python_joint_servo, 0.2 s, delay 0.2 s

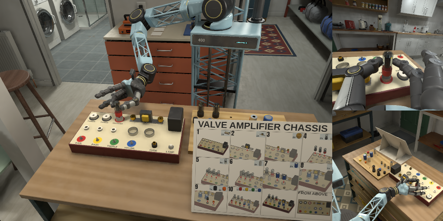R joints 101 100 61 126 -44 -38 22, 673 -326 126, 100 -8 -4, -8 -100 1, 23, tips 0 -24 176, 30 97 176, 0 22 178, -30 94 176. Torso joints 556. Base. Camera 1363 160 708, -74 -29 -61, -33 94 -5
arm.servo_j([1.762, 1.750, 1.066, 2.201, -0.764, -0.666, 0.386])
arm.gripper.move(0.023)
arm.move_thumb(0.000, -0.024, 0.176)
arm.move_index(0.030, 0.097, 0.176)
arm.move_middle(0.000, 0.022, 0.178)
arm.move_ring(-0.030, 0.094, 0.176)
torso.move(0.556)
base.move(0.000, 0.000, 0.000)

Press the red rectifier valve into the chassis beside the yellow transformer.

arm.servo_j([1.763, 1.766, 1.059, 2.189, -0.782, -0.661, 0.389])
arm.gripper.move(0.008)
arm.move_thumb(0.000, -0.015, 0.172)
arm.move_middle(0.000, 0.007, 0.173)
